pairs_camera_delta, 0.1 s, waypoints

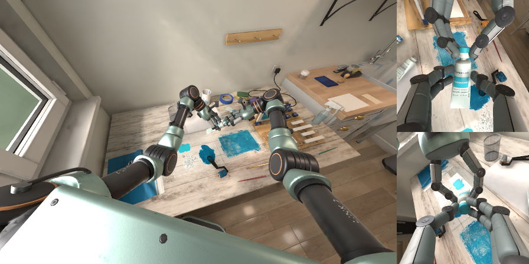R 150 -49 700, -76 41 50, 25 -54 81, 11, tips 0 -14 145, 12 14 146, -12 15 146. L 109 -34 723, 64 58 50, -9 70 -71, 28, tips 0 21 146, 12 -22 146, -12 -25 146. Base. Head 14 52. Camera 726, 0 -61 -79

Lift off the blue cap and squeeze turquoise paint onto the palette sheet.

R: position x=-1 y=-1 z=-1 rotation rx=-19.2 ry=+10.5 rz=+12.6 grip=-11 thumb thumb_x=+0 thumb_y=+10 thumb_z=-4 index index_x=+0 index_y=-6 index_z=-2 middle middle_x=+0 middle_y=-9 middle_z=-3 | L: position x=+0 y=+0 z=-1 rotation rx=+0.4 ry=+0.5 rz=+0.3 grip=-16 thumb thumb_x=+0 thumb_y=-13 thumb_z=-4 index index_x=+0 index_y=+10 index_z=-3 middle middle_x=+0 middle_y=+10 middle_z=-3 | base forward=+0 left=+0 turn_left=+0.0 | head pan=-0.4 tilt=+0.2
